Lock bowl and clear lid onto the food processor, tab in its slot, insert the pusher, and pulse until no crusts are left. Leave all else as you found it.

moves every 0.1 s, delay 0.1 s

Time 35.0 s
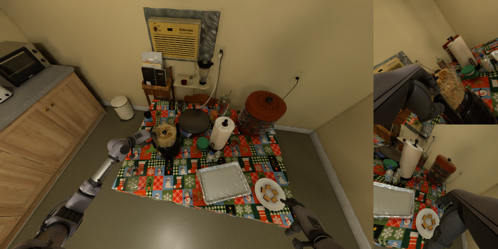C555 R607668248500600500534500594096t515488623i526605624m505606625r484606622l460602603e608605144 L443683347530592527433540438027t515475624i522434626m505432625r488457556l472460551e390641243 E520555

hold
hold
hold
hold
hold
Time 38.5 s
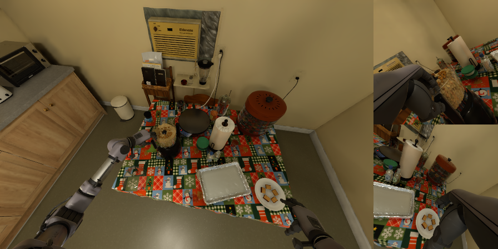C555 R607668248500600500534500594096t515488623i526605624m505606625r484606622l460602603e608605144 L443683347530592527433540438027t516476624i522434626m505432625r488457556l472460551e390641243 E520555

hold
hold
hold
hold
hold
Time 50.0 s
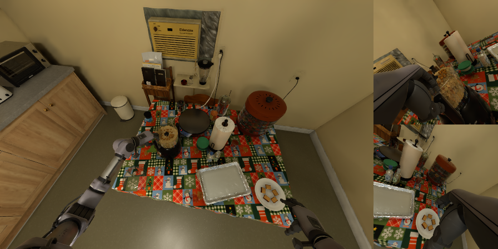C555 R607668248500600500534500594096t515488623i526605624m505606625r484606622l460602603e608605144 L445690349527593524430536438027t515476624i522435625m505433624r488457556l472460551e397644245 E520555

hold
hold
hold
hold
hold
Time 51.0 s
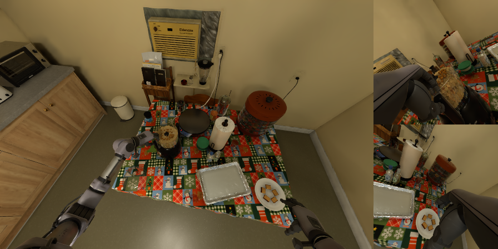C555 R607668248500600500534500594096t515488623i526605624m505606625r484606622l460602603e608605144 L445690349527593524430536438027t515476624i522435625m505433624r488457556l472460551e397644245 E520555

hold
hold
hold
hold
L498501502501503500500
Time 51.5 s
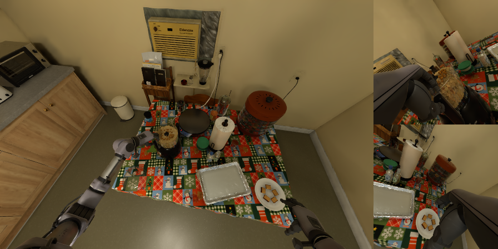C555 R607668248500600500534500594096t515488623i526605624m505606625r484606622l460602603e608605144 L445690349527593524430536438027t515476624i522435625m505433624r488457556l472460551e397644245 E520555

L497502504501506500500
L495503507501510500500
L494504509501512499500
L493504510500513499500
L494505510500514499500
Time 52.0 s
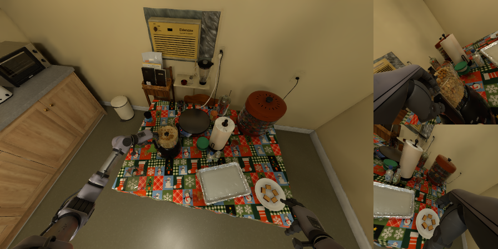C555 R607668248500600500534500594096t515488623i526605624m505606625r484606622l460602603e608605144 L443691351529593521423536447027t515476624i522435625m505433624r488457556l472460551e396642252 E520555

L494505511501514500500
L494505511501514500500
L496505511501513500500
L496505511501512499500
L497505509500511499500
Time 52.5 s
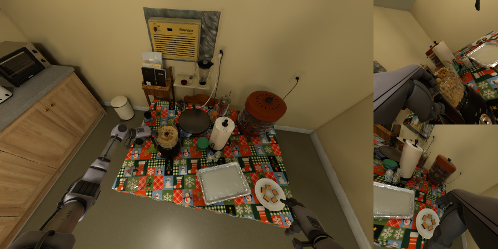C555 R607668248500600500534500594096t515488623i526605624m505606625r484606622l460602603e608605144 L441691356533594514412535467027t515476624i522435625m505433624r488457556l472460551e401637266 E520555

L498505507500509500500
L498505507501507500500t508442463i497532485
L499505507501506499500
L501505505500504499500
hold
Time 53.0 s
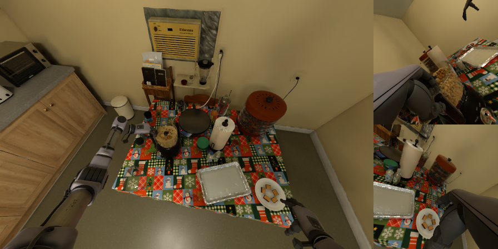C555 R607668248500600500534500594096t515488623i526605624m505606625r484606622l460602603e608605144 L439691360534594508408535481027t517476624i522434625m505433624r488457556l472460551e407631278 E520555

hold
L504504499501500499500
hold
hold
L504505500
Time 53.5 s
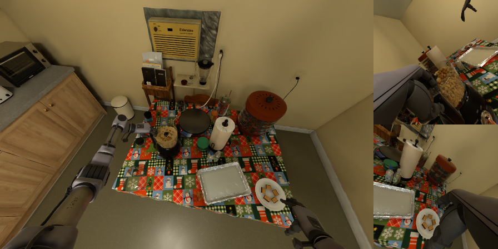C555 R607668248500600500534500594096t515488623i526605624m505606625r484606622l460602603e608605144 L439691360534594508408535482027t514476624i522435625m505433624r488457556l472460551e408630279 E520555

hold
hold
hold
Lt511442463
hold
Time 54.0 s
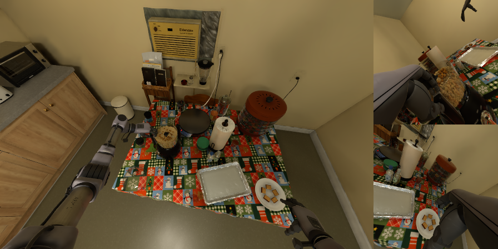C555 R607668248500600500534500594096t515488623i526605624m505606625r484606622l460602603e608605144 L439691360534594508408535482027t514476624i522435625m505433624r488457556l472460551e408630279 E520555

hold
hold
hold
hold
hold
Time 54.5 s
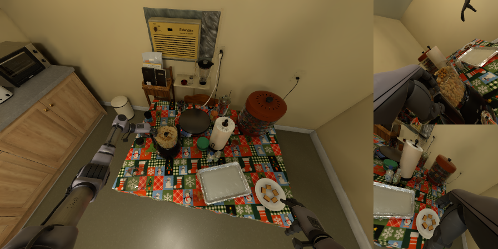C555 R607668248500600500534500594096t515488623i526605624m505606625r484606622l460602603e608605144 L439691361534594508408535483027t515476624i522435625m505433624r488457556l472460551e408630279 E520555

hold
hold
hold
hold
hold
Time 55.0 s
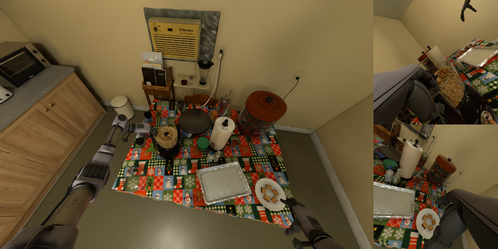C555 R607668248500600500534500594096t515488623i526605624m505606625r484606622l460602603e608605144 L439691361534594508408535483027t515476624i522435625m505433624r488457556l472460551e408630279 E520555

hold
hold
hold
hold
hold
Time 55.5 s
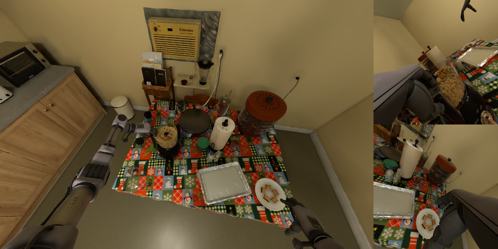C555 R607668248500600500534500594096t515488623i526605624m505606625r484606622l460602603e608605144 L439691361534594508408535483027t515476624i522435625m505433624r488457556l472460551e408630280 E520555

hold
hold
hold
Lt512442462
hold
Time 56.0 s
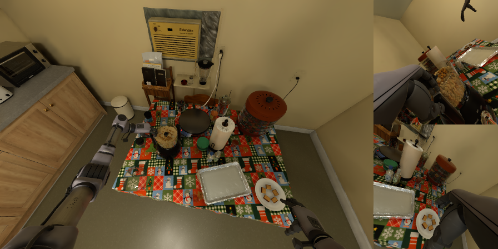C555 R607668248500600500534500594096t515488623i526605624m505606625r484606622l460602603e608605144 L439691361534594508408535483027t515476624i522435625m505433624r488457556l472460551e408630280 E520555

hold
hold
hold
hold
hold
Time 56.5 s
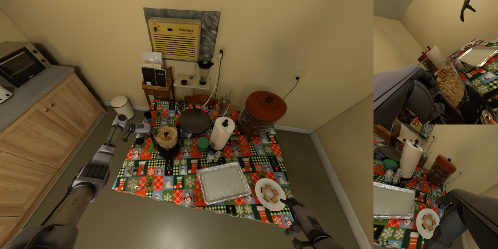C555 R607668248500600500534500594096t515488623i526605624m505606625r484606622l460602603e608605144 L439691361534594508408535483027t516476623i522435625m505433624r488457556l472460551e408630280 E520555

hold
hold
hold
hold
hold
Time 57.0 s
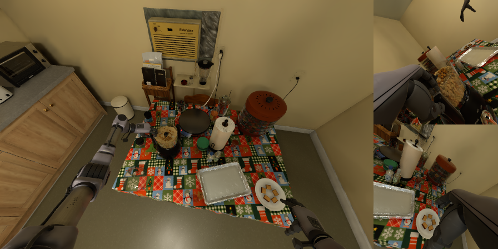C555 R607668248500600500534500594096t515488623i526605624m505606625r484606622l460602603e608605144 L439691361534594508408535483027t516476623i522435625m505433624r488457556l472460551e408630280 E520555

hold
L500502501500501497500
L499502503499503498500t508451476i498525490m500521490
L499501503499503498500t502482496i499509498m500508498
Lt499501500i500501500m500501500
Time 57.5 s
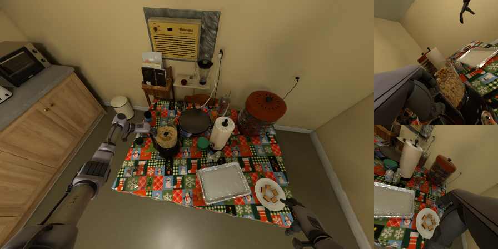C554 R611664248500600500533500594096t515488623i526605624m505606625r484606622l460602603e613602144 L441687360535593507408536485027t517476624i522434625m505433624r488457556l472460551e413624282 E520555

L500501502i500500499m500500499
Lt499500499i500500499m500499499
Lt499500499i500500499
Lt499502499i500498500m500498500
Lt499505500i501494500m500493500r500501503l500501502
